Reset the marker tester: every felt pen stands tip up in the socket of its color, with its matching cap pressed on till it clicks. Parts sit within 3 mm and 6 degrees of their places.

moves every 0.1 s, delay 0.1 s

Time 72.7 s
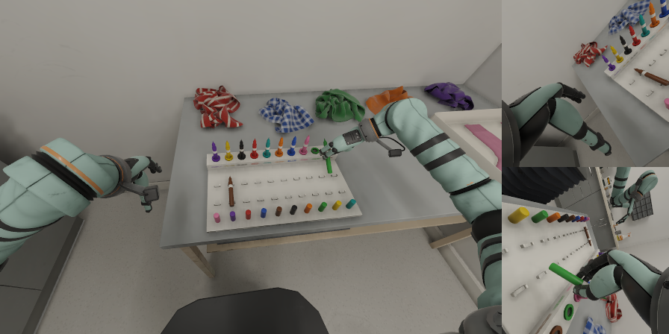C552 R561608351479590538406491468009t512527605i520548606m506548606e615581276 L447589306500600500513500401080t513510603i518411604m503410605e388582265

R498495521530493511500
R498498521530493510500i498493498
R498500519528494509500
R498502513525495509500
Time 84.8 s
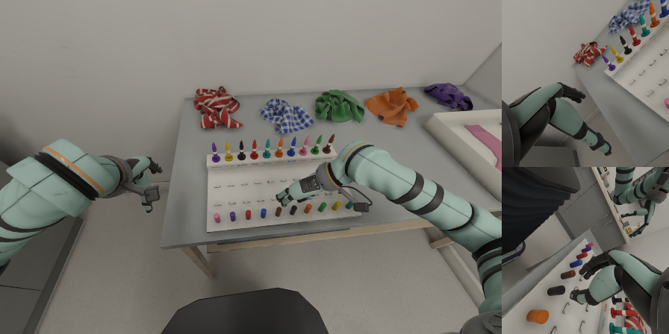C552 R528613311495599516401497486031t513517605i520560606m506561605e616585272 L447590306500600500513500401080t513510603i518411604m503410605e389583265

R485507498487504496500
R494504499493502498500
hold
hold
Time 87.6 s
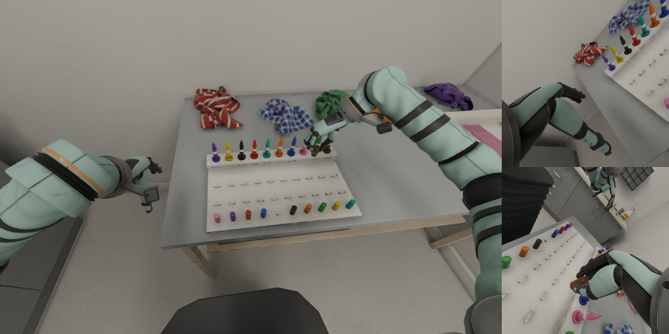C552 R552596348499600499400499491008t512529605i520550605m505551605e610568290 L447589306500600500513500401080t513510603i518411604m503410605e389583265

R539494542
R535497536
R525498525
R515499515
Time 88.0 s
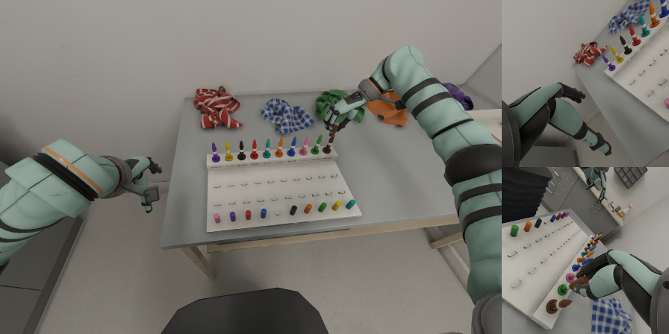C552 R568594365498600499400498491008t512529605i520549605m505551605e601562298 L447589306500600500513500401080t513510603i518411604m503410605e388583265

R507499506
hold
R499499499
hold
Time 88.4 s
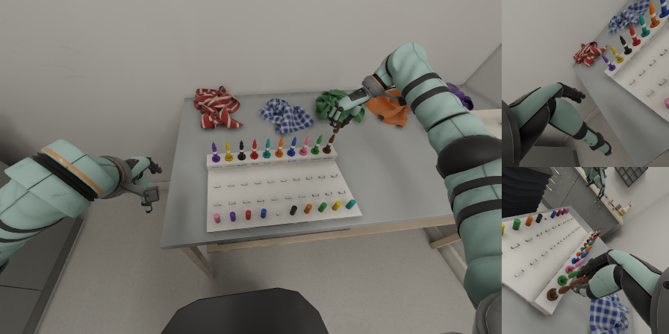C552 R571594368500600499400500491008t512529605i520549605m505551605e598560301 L447589306500600500513500401080t513510603i518411604m503410605e388583265

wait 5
R499498498
Rt503511496
hold
hold
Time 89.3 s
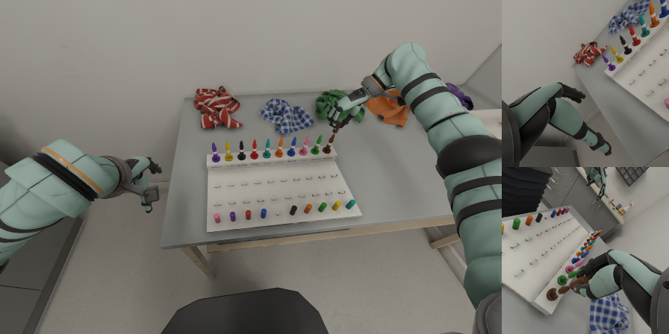C552 R571594368500600500400500491008t512529605i520550605m505551605e598560302 L447589306500600500513500401080t513510603i518411604m503410605e388583265

R501507497t501505499i499497499m500497499
R501515497t499500500i500499500m500499500
R501517498t499499500i500501500m500501500
R500515498t499499500i500502500m500502500
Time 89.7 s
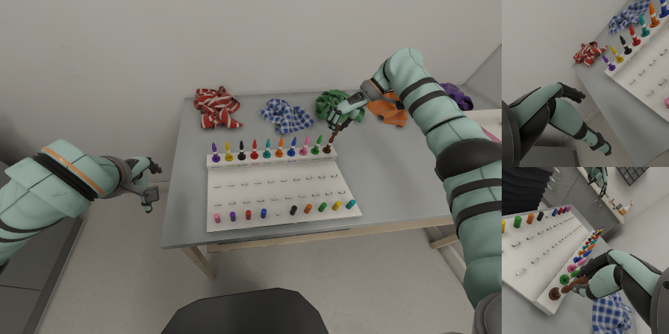C552 R571598368500600500400500492010t513528605i520550605m505551605e598562301 L447589306500600500513500401080t513510603i518411604m503410605e388583265

R499508498t500499500i500503500m500503500
R500499498t500498500i500503500m500503500
R500486498t500492500i500508500m500508500
R497478499m500506500
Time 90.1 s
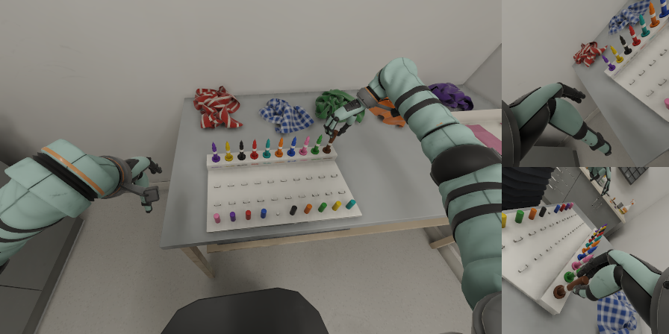C552 R571602368500600499400500492014t512526605i521553605m505554606e598564301 L447589306500600500513500401080t513510603i518411604m503410605e388583265

R487482500
R479491500
R484499500
R494502499
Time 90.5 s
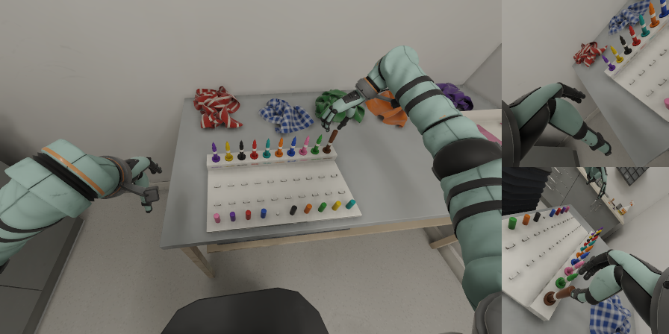C552 R566596368500600500400500491028t512519605i521560605m506560606e597561302 L447589306500600500513500401080t513510603i518411604m503410605e388583265

R499505499
R501507499
R501509498
R502511499
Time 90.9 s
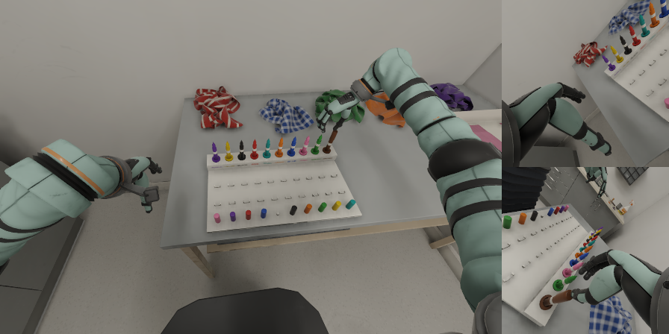C552 R565598369500600500400500491027t512520604i521560605m506560606e596562303 L447589306500600500513500401080t513510603i518411604m503410605e389583265

hold
R502510501500500501500
Rt501498501
hold
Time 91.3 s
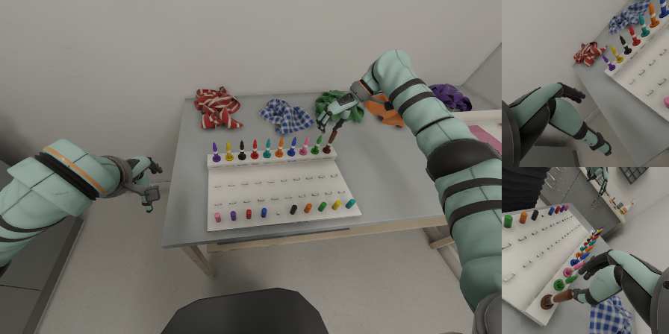C552 R565598369501600501400501492027t512520604i521560605m506560606e596563304 L448590307500600500513500401080t513510603i518411604m503410605e389583266

R502509499t501496501i499501500m500501500
R502501499t500495501
R502492498
R501486491
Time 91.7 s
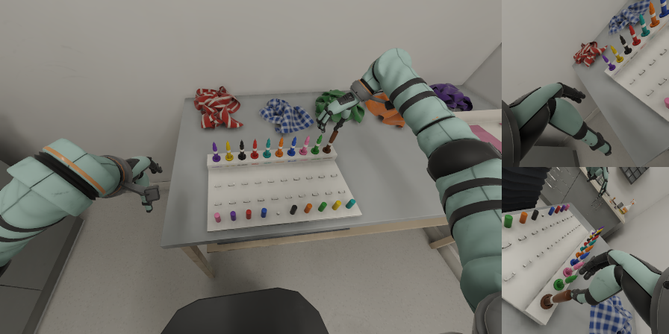C552 R565597369501600500400501491030t513518605i520561605m506560606e596562303 L447590306500600500513500401080t513510603i518411604m503410605e389583265

R499484480t500500499
R496492464t500501500
R493502450t500502500
R490514443
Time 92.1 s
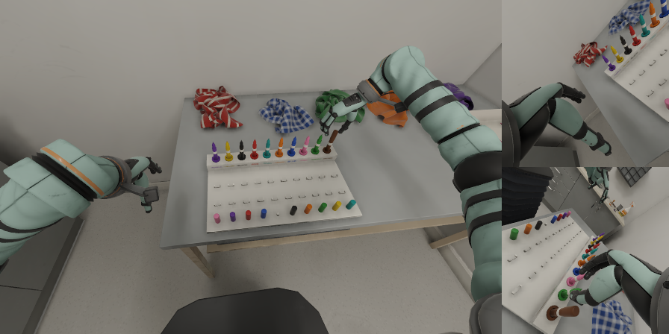C552 R564594357501600501400501492031t513517605i520561605m506561606e605563296 L447589306500600500513500401080t513510603i518411604m503410605e388582265

R489523442
R489528442
R488529441
R488528444
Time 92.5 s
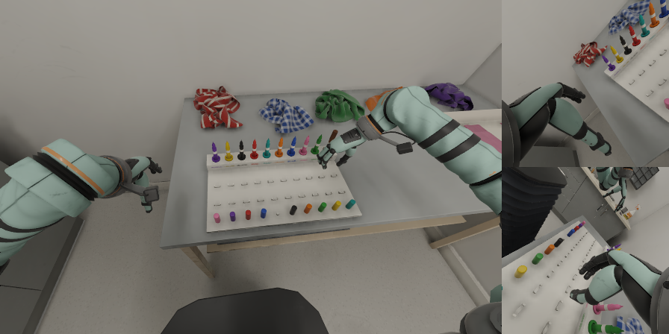C552 R559604333500600501400501492030t513518605i520561605m506561606e619569278 L447589306500600500513500401080t513510603i518411604m503410605e388583265

R489527449
R492521464
R496514479
R498507491
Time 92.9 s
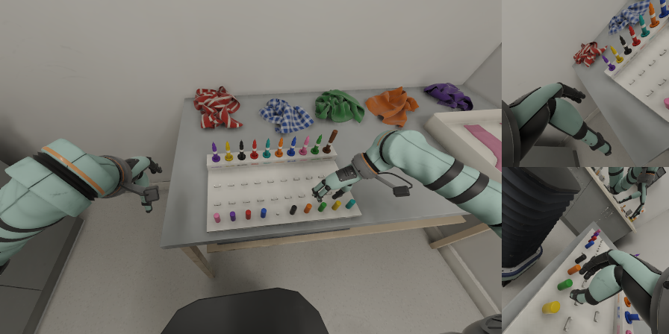C552 R555615315500600501400500492030t513518605i520561605m506561606e625574265 L447589306500600500513500401080t513510603i518411604m503410605e388583265

R499501497
hold
hold
R500508499t500504500i500497500m500496500e496510500
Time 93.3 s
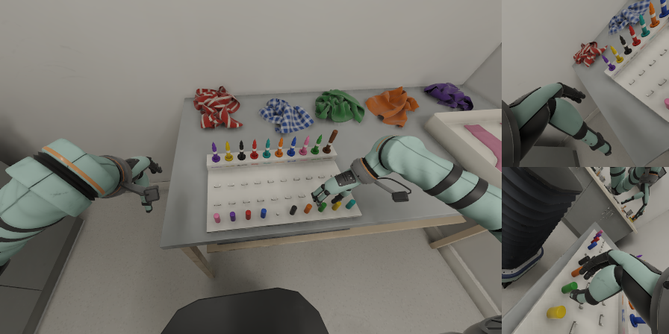C552 R555616313500600500400500492030t513518605i520561605m506561606e625574263 L447589306500600500513500401080t513510603i518411604m503410605e389583265

R500517500t500506500i500495500m500494500e495516498
R500517499t500506500i500495500m500494500e495513498
R500511499t500505500i500494500m500494500e496508499
R500505499t500505500i500494500m500494500
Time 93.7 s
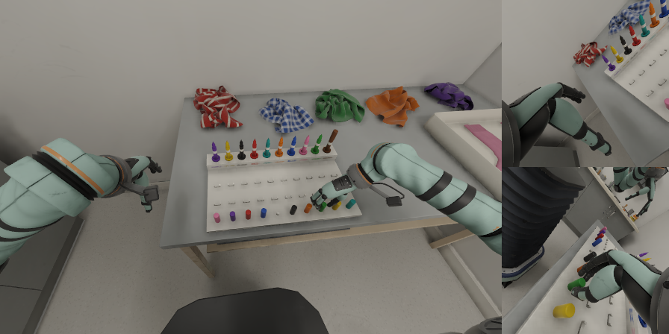C552 R555623313500600500400500491019t513524605i520556606m506555606e624579262 L447589306500600500513500401080t513510603i518411604m503410605e388582265

Rt500505500i500494500m500494500
Rt500505500i500494500m500494500
R499499499t499501499i500494499m500499499
Rt500504498i500498499m500497498
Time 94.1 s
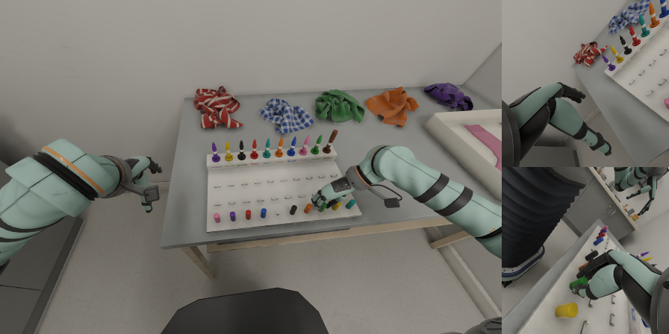C552 R555624313500600500400500492011t513527605i520550606m506550607e624580262 L447589306500600500513500401080t513510603i518411604m503410605e389583265

R500498499t500509497i500498499m500496498
R500491499t501513497i499497499m499494498
R500481502t501510498i499497499m499495498
R500467517
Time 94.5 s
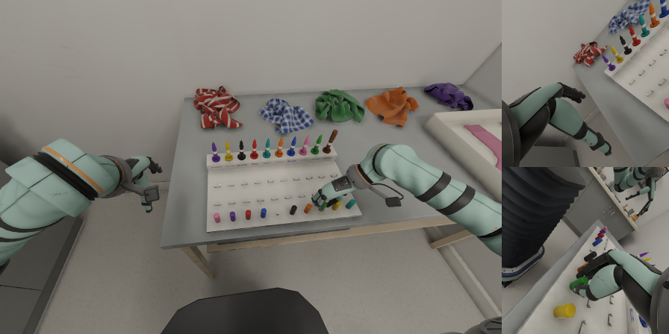C552 R555622314500600500400500491009t513528605i520550606m505550606e624579262 L447589306500600500513500401080t513510603i518411604m503410605e388583265

R500456535i499495498m500494497
R502455549t501509497
R504460556t501510497
R505468558t501512496
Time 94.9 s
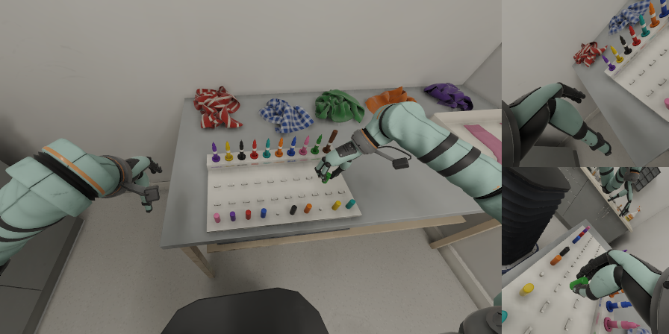C552 R556604331500600500400500491009t513528605i520549605m505549605e621571274 L447589306500600500513500401080t513510603i518411604m503410605e389583265

R506475559i499495498
R506483557
R505489554501501499500m500494497
R504494541
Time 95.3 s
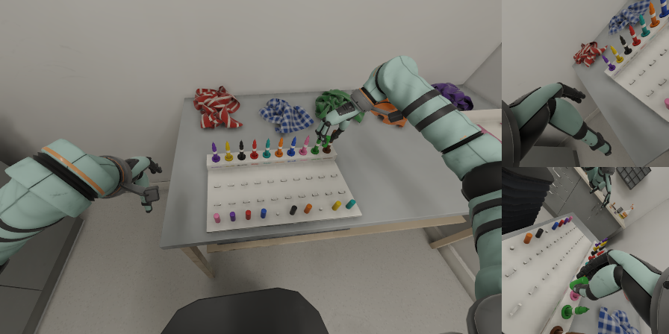C552 R559595356499600499400499491008t513528605i520549605m505549605e608565292 L447589306500600500513500401080t513510603i518411604m503410605e388583265

R502498526
R501499512
hold
hold
